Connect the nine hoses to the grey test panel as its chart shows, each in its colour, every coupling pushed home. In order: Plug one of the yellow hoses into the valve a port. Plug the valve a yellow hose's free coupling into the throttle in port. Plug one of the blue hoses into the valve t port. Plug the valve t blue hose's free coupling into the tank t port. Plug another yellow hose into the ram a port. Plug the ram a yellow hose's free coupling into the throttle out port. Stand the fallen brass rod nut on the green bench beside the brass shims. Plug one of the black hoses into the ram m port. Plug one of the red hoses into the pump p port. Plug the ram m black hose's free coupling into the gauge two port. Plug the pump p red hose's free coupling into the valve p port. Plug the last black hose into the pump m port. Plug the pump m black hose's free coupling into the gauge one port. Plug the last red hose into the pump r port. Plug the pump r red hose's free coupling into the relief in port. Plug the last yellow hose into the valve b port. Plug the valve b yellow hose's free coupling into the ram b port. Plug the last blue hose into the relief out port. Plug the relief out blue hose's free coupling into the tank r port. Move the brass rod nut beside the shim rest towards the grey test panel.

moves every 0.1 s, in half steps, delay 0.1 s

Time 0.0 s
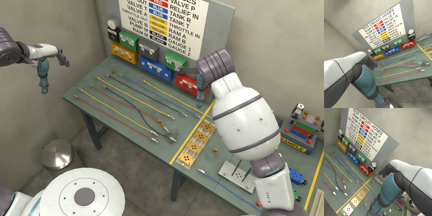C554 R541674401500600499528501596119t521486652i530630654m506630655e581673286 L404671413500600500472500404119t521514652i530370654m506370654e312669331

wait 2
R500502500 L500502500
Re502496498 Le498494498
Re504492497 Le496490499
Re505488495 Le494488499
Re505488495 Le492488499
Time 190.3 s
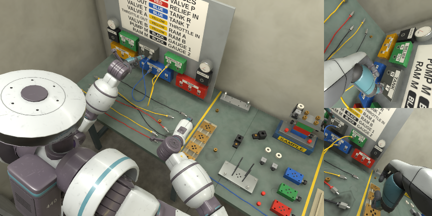C554 R535780419524591535551458575019t524531633i525585635m509554592e565747278 L473756528571513569547418467016t521467653i523416655m509446592e384798421

hold
Lt500502500i500498500m499500501
Lt500511502i500486503m499499513
Lt500527502i505470502m498484540
Lt500539499i509462499m499448556
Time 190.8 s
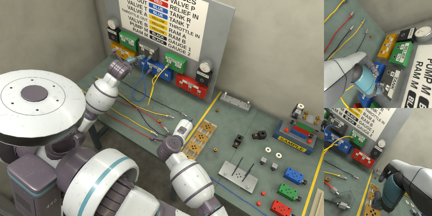C554 R535780419524591535551458575019t524531633i525585635m509554592e565747278 L473756528571513569547418467027t521474655i523407657m508446601e384798421

Lt501535497i508471497m501431545
Li507483496m502448519
Li503494498m502471502
Lm501488499
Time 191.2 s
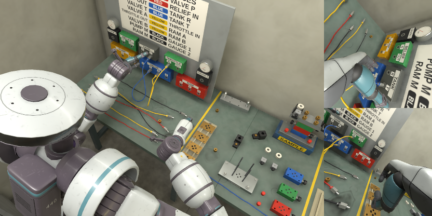C554 R535780419524591535551458575019t524531633i525585635m509554592e565747278 L473756528571513569547418467113t521511653i532373655m508382655e384798421

hold
Lt500495501i501499499m500503500
L502500502t500491501i501502499m500508500
L502502502t500489501i500505499m500511500
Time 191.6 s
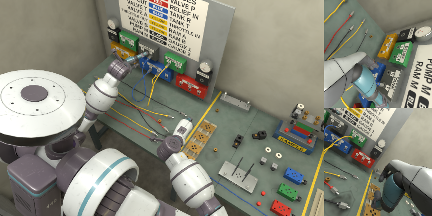C554 R535780419524591535551458575019t524531633i525585635m509554592e565747278 L473756528571513569547418467115t522510653i533377656m509373654e384798421

L504504501t499489500i500507499m500511500
L504504501500500502500t499489500i500508499m500511500
L504504501t500489500i500510500m500511501
L504504501t500489500i500510500m500511500
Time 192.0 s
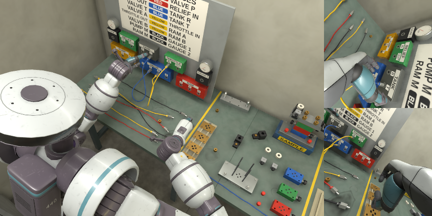C554 R535780419524591535551458575019t524531633i525585635m509554592e565747278 L473756528571513569547418467093t521498653i533384655m509385654e385798421

L504504501t500489500i500511500m500511500
L504504501t500489500i500511500m500511500
L504504499t500490500i500511500m500511500
L504504499t500491500i500511500m500511500
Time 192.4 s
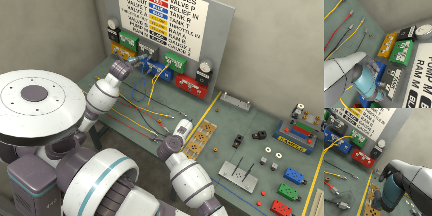C554 R535780419524591535551458575019t524531633i525585635m509554592e565747278 L474757529571513569547418467065t521484653i533398655m509400654e385798421

L504504501t500491500i500511500m500510500
L504504501t500492500i500505500m500505500
L504502501t500498500i500505500m500503500
L504502501t500498500
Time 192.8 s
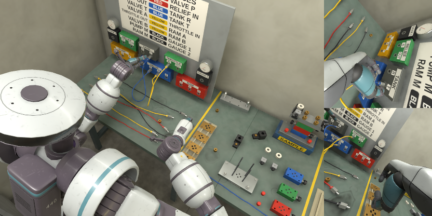C554 R535780419524591535551458575019t524531633i525585635m509554592e565747278 L475758529571513569547418467041t521472653i533410655m509412654e386798420

Lt501493498i500505499m500505499
Lt500499500i500501500m500501500
hold
hold
Lt500501500m500499500
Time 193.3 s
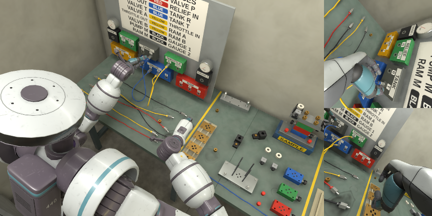C554 R535780419524591535551458575019t524531633i525585635m509554592e565747278 L476758529571513569547418467037t521471653i533413655m509414654e386798420

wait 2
L506504499501500506500
L512506500504498510500
L519508503506498511500
L523510504506500511500
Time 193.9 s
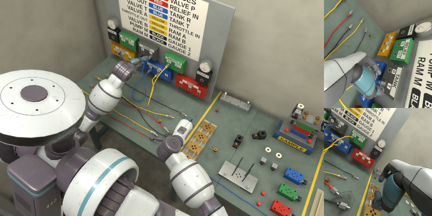C554 R535780419524591535551458575019t524531633i525585635m509554592e565747278 L477759529570515570551421466037t521471653i533413655m509413654e387797421

L524508510503500508500e506492513
L521506515
L512504510
hold
